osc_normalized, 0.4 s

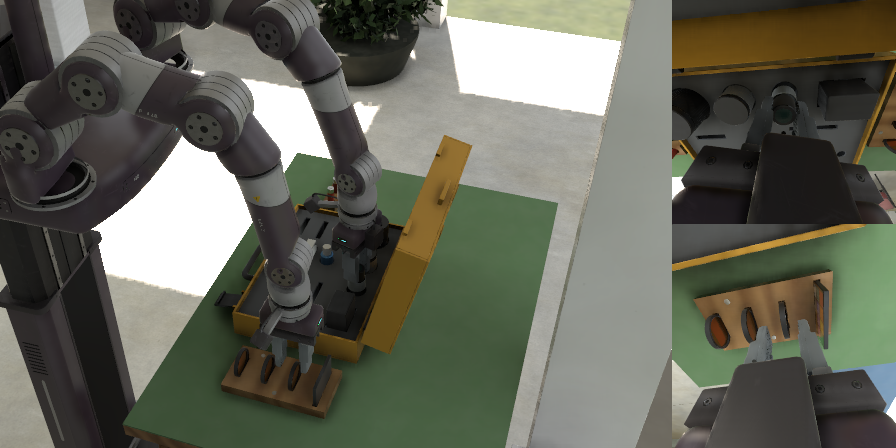R 436 -173 75, 0 0 -100, 100 -5 0, 35. L 487 51 95, 0 1 -100, -30 -95 -1, 28. Base. Camera 773 -1083 1177, -21 74 -64, 96 28 0

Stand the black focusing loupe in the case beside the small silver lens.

[0.003, 0.003, -0.113, 0.000, 0.000, 0.000, 0.55, 0.002, 0.003, -0.125, -0.006, -0.001, 0.000, 0.54, 0.000, 0.000, 0.000]
